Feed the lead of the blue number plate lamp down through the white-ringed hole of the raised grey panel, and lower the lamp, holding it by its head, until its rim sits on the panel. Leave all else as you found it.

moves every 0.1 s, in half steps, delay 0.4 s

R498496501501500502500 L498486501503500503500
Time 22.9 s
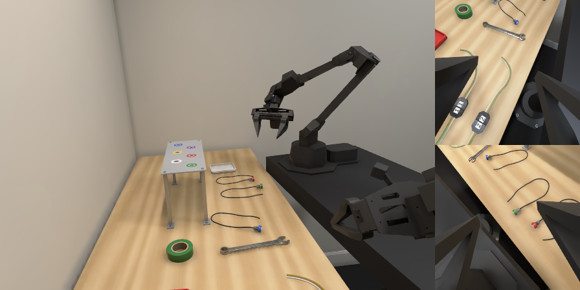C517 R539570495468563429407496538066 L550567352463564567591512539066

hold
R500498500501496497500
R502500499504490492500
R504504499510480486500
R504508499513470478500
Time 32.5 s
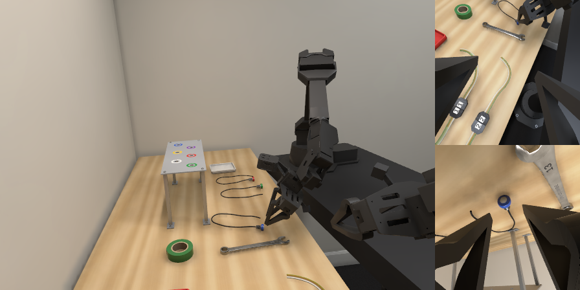C517 R527606419445581517473502404036 L550567352463564567591512539066

R496498499
R494502500
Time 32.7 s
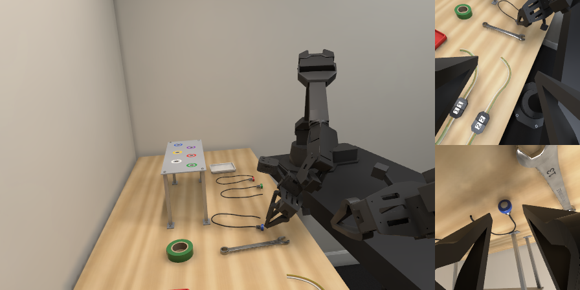C517 R527607419444581517472501404036 L550567352463564567591512539066

R490508501
R487514498498502501500
R483516495
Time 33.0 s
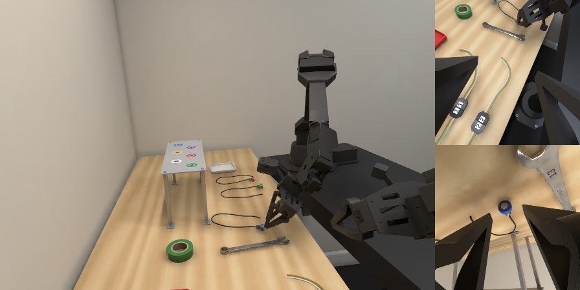C517 R527607419444581517473501404036 L550567352463564567591512539066

R485514495
R487508492
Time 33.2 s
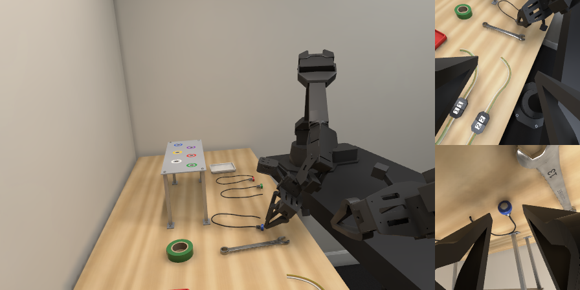C517 R526608419444581517473501404036 L550567352463564567591512539066

R488502490
R490496491496500501464
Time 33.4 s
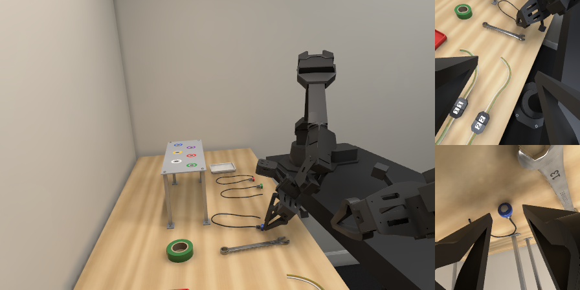C517 R526609419445581518472502404036 L550567352463564567591512539066

hold
hold
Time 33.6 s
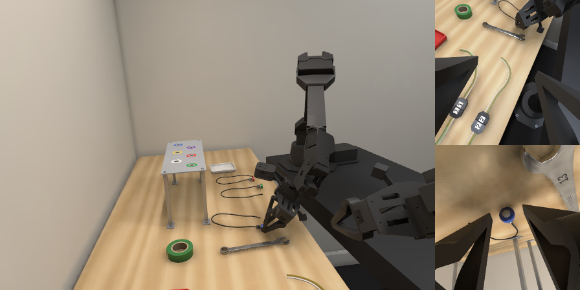C517 R525611420445581518472503404036 L550567352463564567591512539066

R494492489
hold
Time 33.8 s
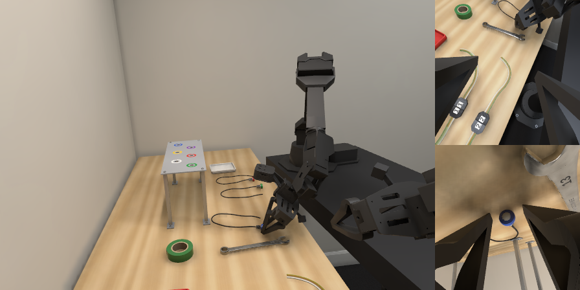C517 R525612420445581518472503404036 L550567352463564567591512539066

hold
R495480493498496501500
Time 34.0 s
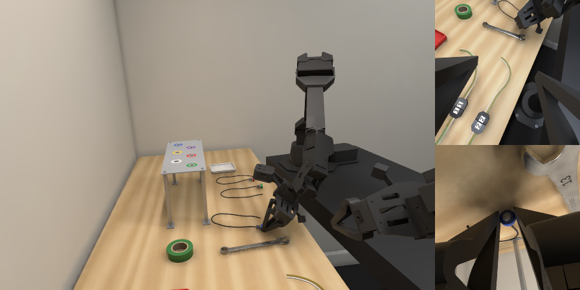C517 R524612420445581519472503404017 L550567352463564567591512539066

R494464496502490499500
R494436496505480496500
R495404498509470495500
R493378498509464495500
R493366505511460496500
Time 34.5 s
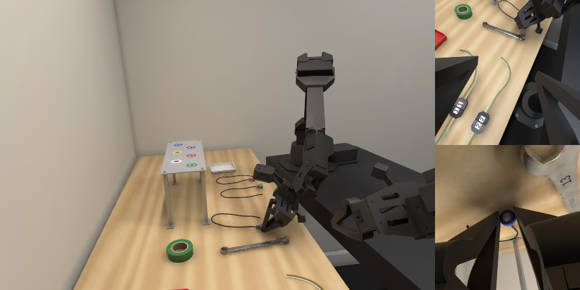C517 R524612420445581518472503404017 L550567352463564567591512539066

R492362507513458495500
R493360509513458495500
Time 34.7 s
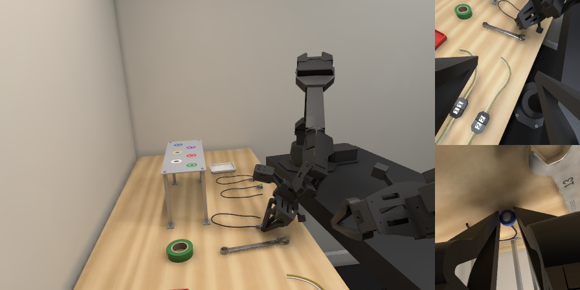C517 R524611420445582519477507403017 L550567352463564567591512539066

R493360511514458497500
R494362513512458498500
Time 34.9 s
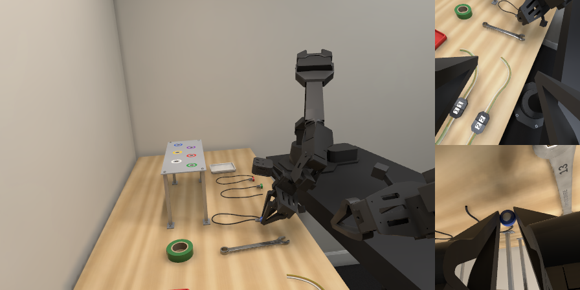C517 R524605420446582517487512402017 L550567352463564567591512539066

R494362513513456500500
R494364513513456500500
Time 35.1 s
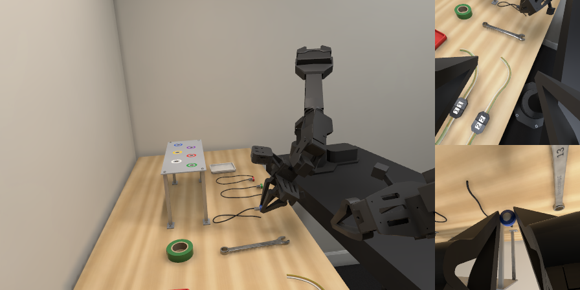C517 R524596421445582515500518402017 L550567352463564567591512539066

R492366513513458500500
R493368515513458500500
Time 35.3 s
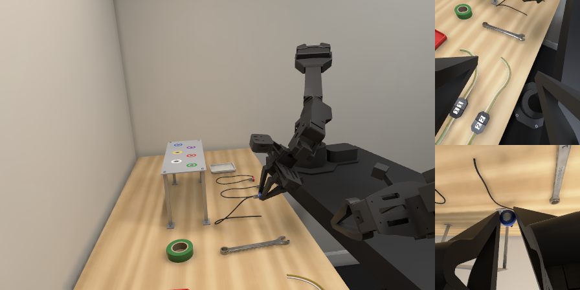C517 R524589422446583514513524404017 L550567352463564567591512539066

R492370518513458502500
R492374520514456503500
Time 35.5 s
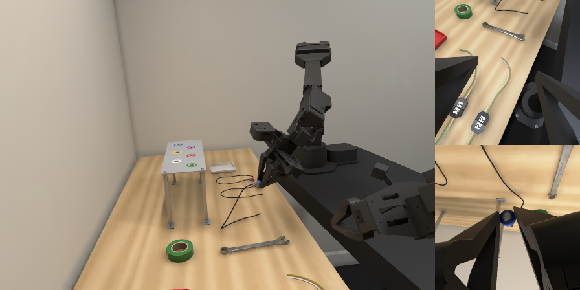C517 R524580424445583512525530408017 L550567352463564567591512539066

R493376522514456503500
R491380522515458505500
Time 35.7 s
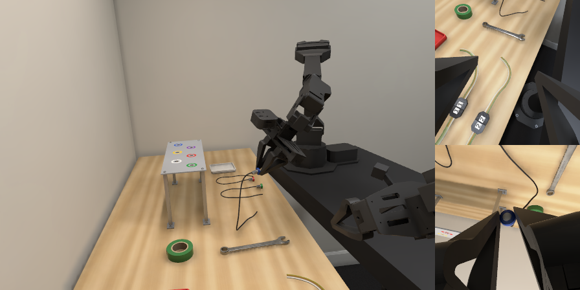C517 R523573425445583510537536414017 L550567352463564567591512539066

R491380522515458505500
R489382523515458505500
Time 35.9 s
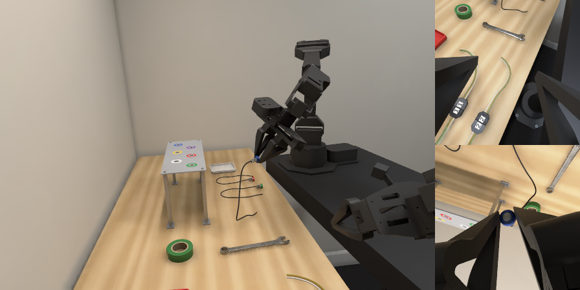C517 R523565426445583509548540422017 L550567352463564567591512539066

R489384523515458507500
R490386525516458509500
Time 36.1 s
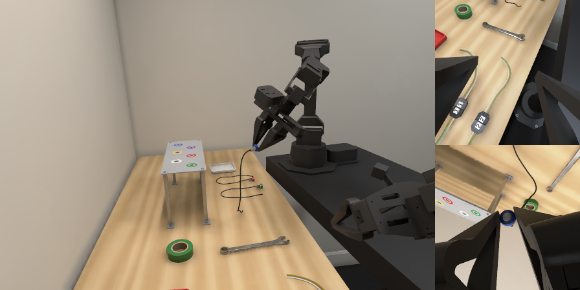C517 R523558427444582507558545432017 L550567352463564567591512539066

R490390525516460509500
R486394526519460510500
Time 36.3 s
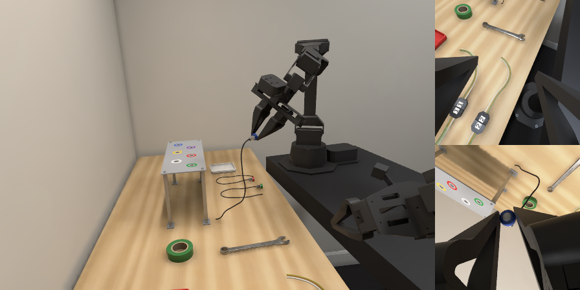C517 R522551429443582506565550443017 L550567352463564567591512539066

R485398529519460512500
R485400529519460512500
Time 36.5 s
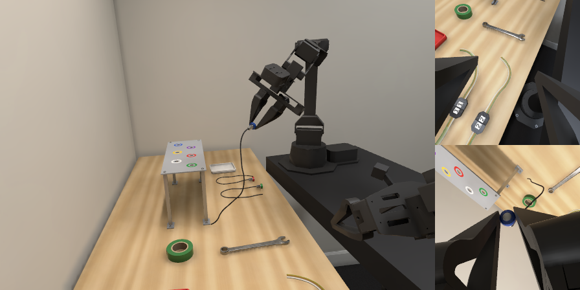C517 R521545430442581504572553455017 L550567352463564567591512539066

R487402530519460512500
R487404530519462512500
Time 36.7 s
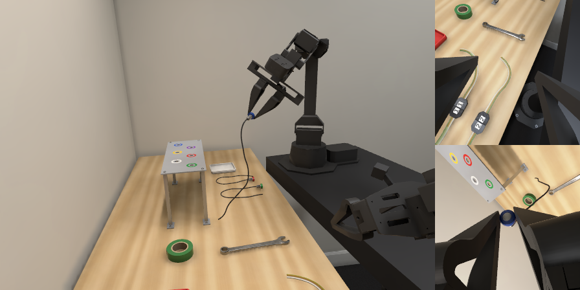C517 R521539431441580502576557468017 L550567352463564567591512539066

R487406530520462514500
R486408533522462513500
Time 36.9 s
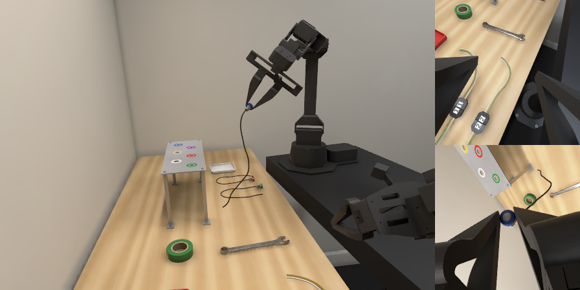C517 R520533433439579501578560482017 L550567352463564567591512539066

R485410535522464515500
R485412535522464515500
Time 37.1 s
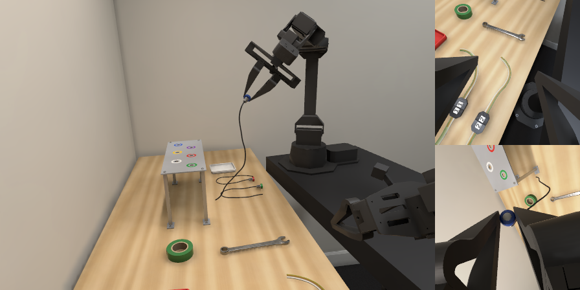C517 R518528434438578500578562496017 L550567352463564567591512539066

R485414535522464515500
R483416536525464517500
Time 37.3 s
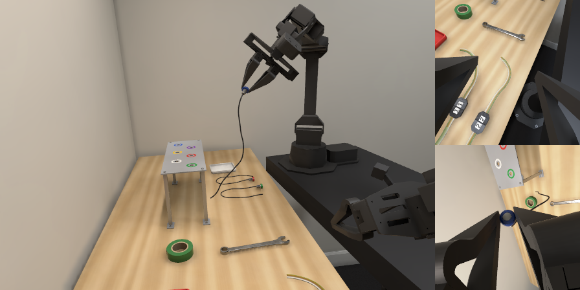C517 R517523435436577499576564510017 L550567352463564567591512539066

R484418538525466517500
R482420538526466518500
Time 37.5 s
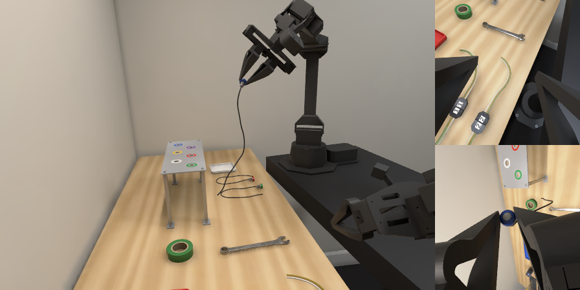C517 R516518437434575498573564525017 L550567352463564567591512539066

R482424538526466518500
R478426540526468518500
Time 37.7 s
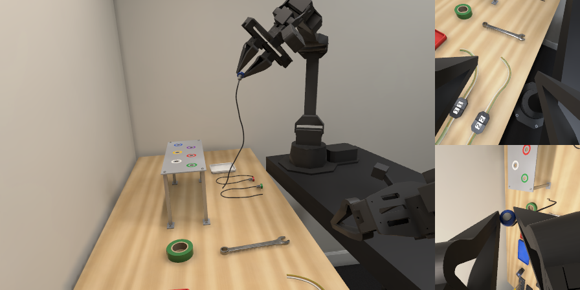C517 R515514438432574497568563538017 L550567352463564567591512539066

R476424540526468520500
R472424542526468520500
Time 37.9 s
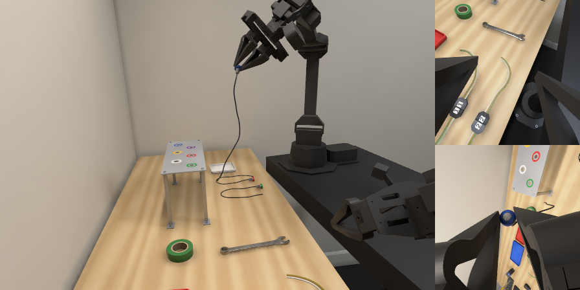C517 R513510440430572497561561551017 L550567352463564567591512539066

R469426543528468520500
R466428546528470520500
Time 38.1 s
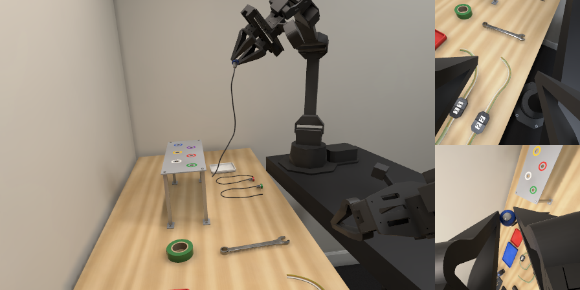C517 R512507442429570496553557562017 L550567352463564567591512539066

R462432550529472522500
R461436552529472522500
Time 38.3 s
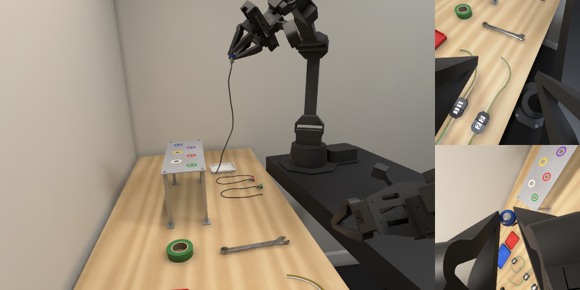C517 R510503444427568496545552572017 L550567352463564567591512539066

R455438559531472521500
R444442564531474521500
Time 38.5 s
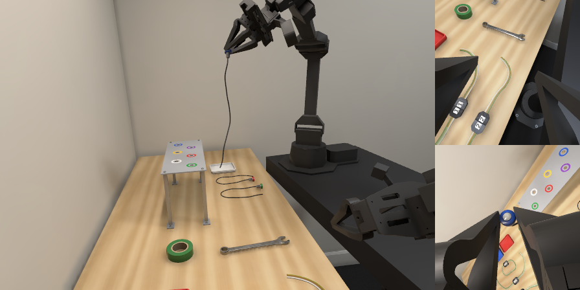C517 R507500446425565496535546581017 L550567352463564567591512539066

R429452568529476517500
R414464569524482515500
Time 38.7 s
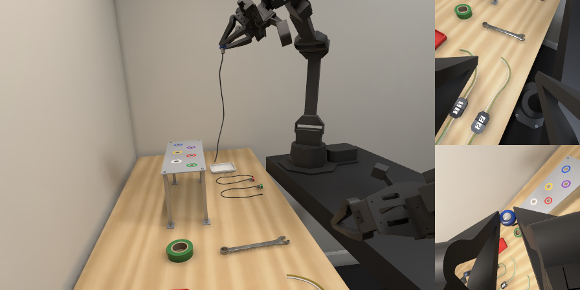C517 R504497448423563496526538589017 L550567352463564567591512539066

R408478569517488511500
R404494564
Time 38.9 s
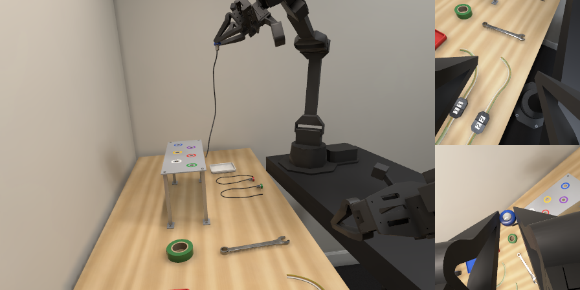C517 R500495451421561496517529594017 L550567352463564567591512539066

R411502555
R423500551
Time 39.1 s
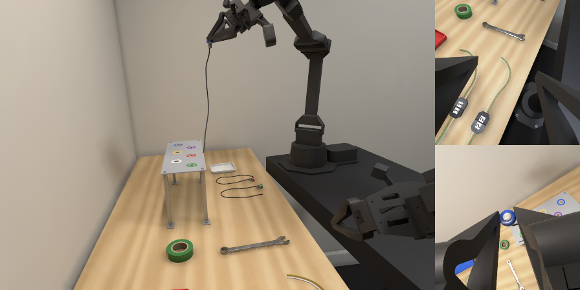C517 R495493455419558496509519598017 L550567352463564567591512539066

R439496543
R451494536
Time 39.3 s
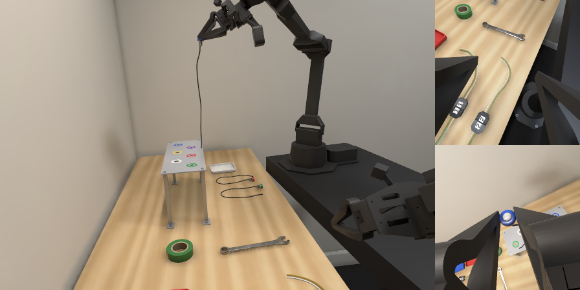C517 R488491461418556496504513599017 L550567352463564567591512539066

R464490525
R474488518
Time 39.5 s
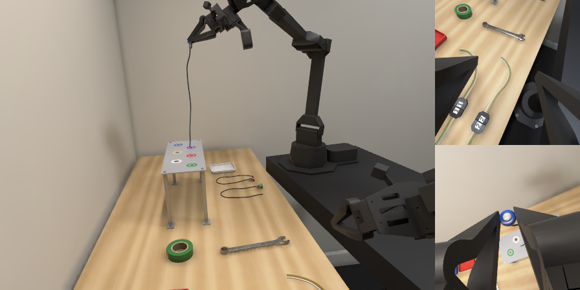C517 R480493465417556496503511599017 L550567352463564567591512539066

R484486510499500504500
hold
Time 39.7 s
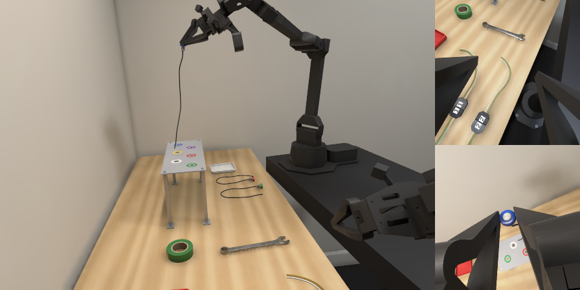C517 R475494469417556496503511599017 L550567352463564567591512539066

R497484503
hold
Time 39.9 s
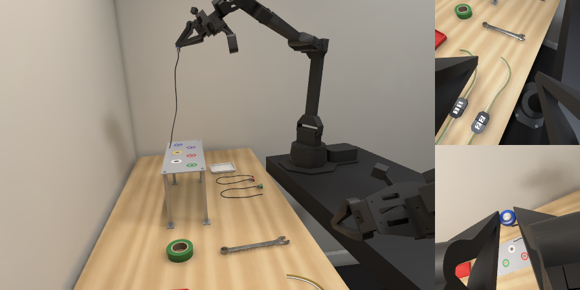C517 R472494471417556496503511599017 L550567352463564567591512539066

hold
hold
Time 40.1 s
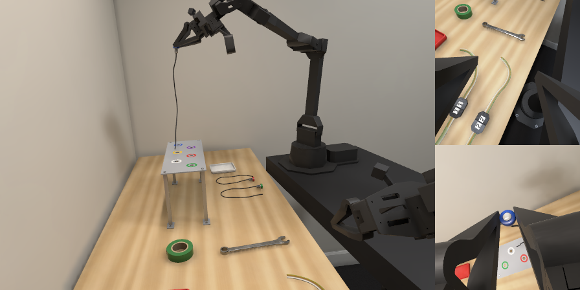C517 R470495472418556496503511599017 L550567352463564567591512539066

hold
hold
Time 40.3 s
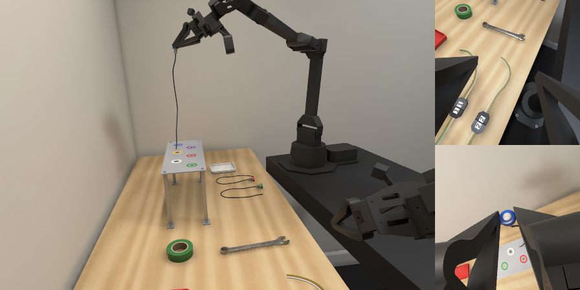C517 R470495472418556496503511599017 L550567352463564567591512539066

hold
hold
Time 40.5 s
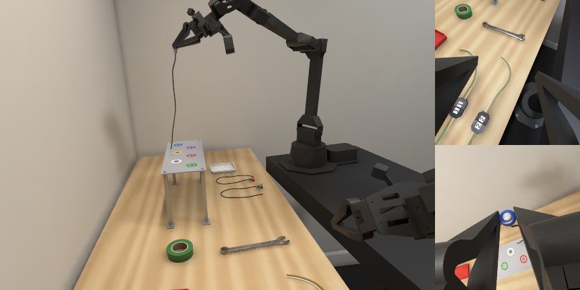C517 R470495472418556496503511599017 L550567352463564567591512539066

hold
hold
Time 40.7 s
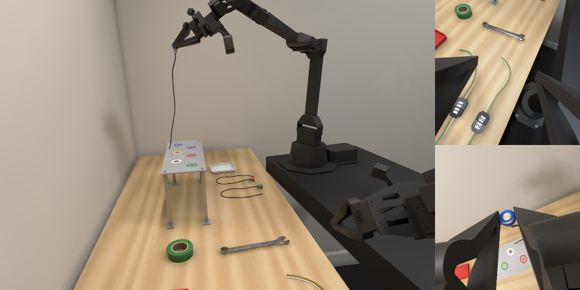C517 R470495472418556496503511599017 L550567352463564567591512539066

hold
hold
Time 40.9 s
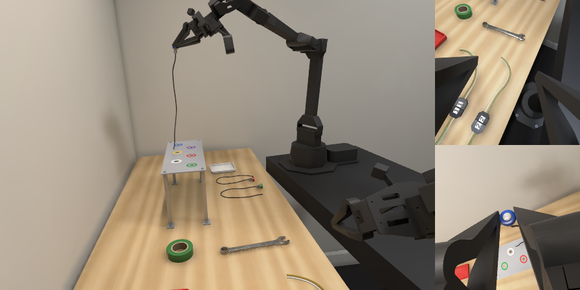C517 R470495472418556496503511599017 L550567352463564567591512539066

hold
hold
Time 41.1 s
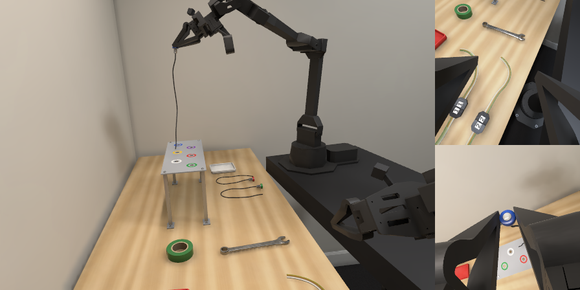C517 R470495472418556496503511599017 L550567352463564567591512539066

hold
hold
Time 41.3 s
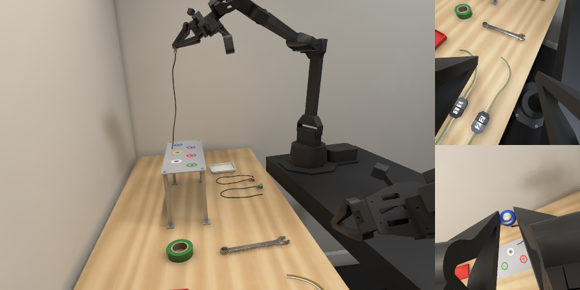C517 R470495472417556496503511599017 L550567352463564567591512539066

hold
hold
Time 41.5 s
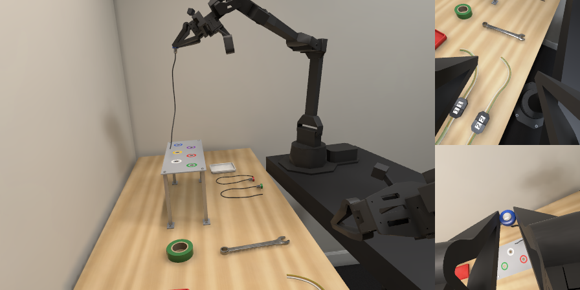C517 R470495472417556496503511599017 L550567352463564567591512539066

hold
R504500492501500502500
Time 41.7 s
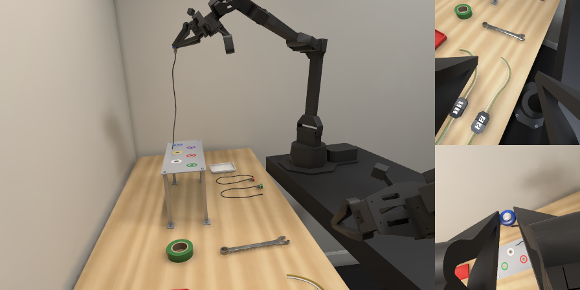C517 R470495472417556496503511599017 L550567352463564567591512539066

R507514483502500499500
R510522475501502497500
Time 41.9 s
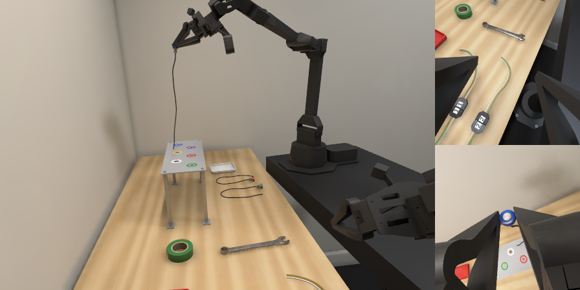C517 R470495472417556496503511599017 L550567352463564567591512539066

R513522472
R514516474
R514510474503500501500
